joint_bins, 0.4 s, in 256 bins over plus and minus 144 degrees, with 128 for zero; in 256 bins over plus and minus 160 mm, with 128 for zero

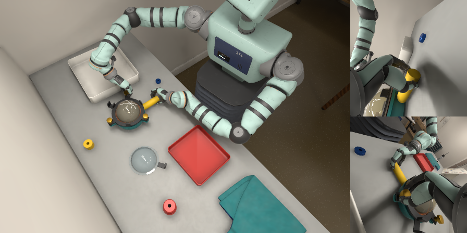R joints 63 75 -52 83 152 -96 -54, 500 -317 89, 0 0 -100, -19 98 0, 18, tips 14 24 105, 18 54 105, 4 55 105. L joints 71 16 -77 95 43 -34 12, 406 -215 20, 36 -38 -85, 16 92 -35, 26, tips 12 -19 104, 17 -57 105, 7 -58 105. Torso joints 196. Base. Camera 809 275 979, -36 -32 -88, -67 74 1

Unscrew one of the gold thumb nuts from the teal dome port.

127 129 128 129 127 131 129 14 128 118 132 129 135 130 128 132 130 128 128 128 128 128 128 128 33 128 128 128 128 128 128 128 128 128 128 128 128 128
